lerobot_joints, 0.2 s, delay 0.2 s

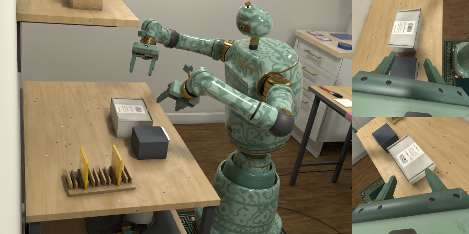R joints 103 37 -68 97 -107 78 -27, 596 -54 192, 29 64 -71, 91 -42 -1, 70. L joints 103 69 -70 102 -85 81 -91, 555 263 186, 30 -66 -69, -92 1 -40, 70. Torso joints 204. Base. Camera 1008 1659 828, -30 -85 -43, -95 27 13
{"right_j1.pos": 102.7, "right_j2.pos": 36.9, "right_j3.pos": -68.1, "right_j4.pos": 97.4, "right_j5.pos": -107.0, "right_j6.pos": 77.9, "right_j7.pos": -26.5, "right_grip.pos": 64, "left_j1.pos": 103.2, "left_j2.pos": 69.1, "left_j3.pos": -70.5, "left_j4.pos": 101.6, "left_j5.pos": -85.2, "left_j6.pos": 81.2, "left_j7.pos": -90.7, "left_grip.pos": 64, "t1.pos": 203.8, "forward.pos": 0.0, "left.pos": 0.0, "turn_left.pos": 0.0}

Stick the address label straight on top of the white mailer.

{"right_j1.pos": 101.2, "right_j2.pos": 27.0, "right_j3.pos": -70.7, "right_j4.pos": 83.8, "right_j5.pos": -108.3, "right_j6.pos": 74.5, "right_j7.pos": -31.2, "right_grip.pos": 15, "left_j1.pos": 103.1, "left_j2.pos": 69.1, "left_j3.pos": -70.5, "left_j4.pos": 101.6, "left_j5.pos": -85.2, "left_j6.pos": 81.1, "left_j7.pos": -90.7, "left_grip.pos": 64, "t1.pos": 203.8, "forward.pos": 0.1, "left.pos": 0.1, "turn_left.pos": 0.0}
